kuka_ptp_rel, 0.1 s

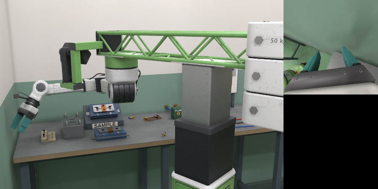R joints 33 84 -93 96 -75 54 -35, 791 270 968, 0 63 -78, 100 0 0, 70. Torso joints 378. Base. Camera -637 894 1455, 67 -71 -22, -73 -69 -1

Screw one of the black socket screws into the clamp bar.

PTP_REL {A1 -0.11, A2 0.56, A3 -0.03, A4 -0.40, A5 0.04, A6 0.78, A7 -0.65}
GRIP(29.7)
